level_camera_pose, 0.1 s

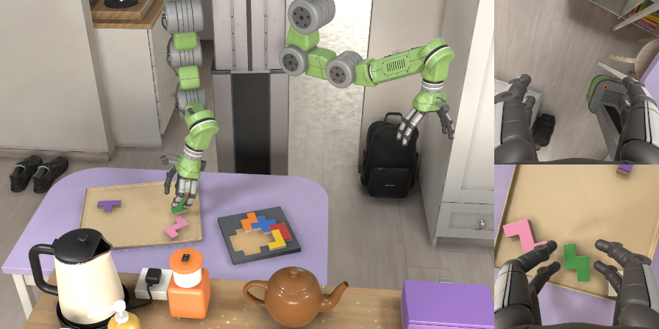R -246 1169 1517, -37 92 -15, -39 -1 92, 54, tips 18 -35 147, 18 35 147, -18 35 147, -18 -34 147. L 502 1016 1592, -1 100 -8, -97 -2 -23, 126, tips 18 74 147, 18 -74 147, -18 -74 147, -18 74 147. Base. Camera 1219, -2 57 82, 100 3 0
R439792629463592485461499592054t500500500i500500500m500500500r500500500 L626754648499600492403498477126t500500500i500500500m500500500r500500500 B500500500

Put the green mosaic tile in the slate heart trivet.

R439795629462591486461498592054
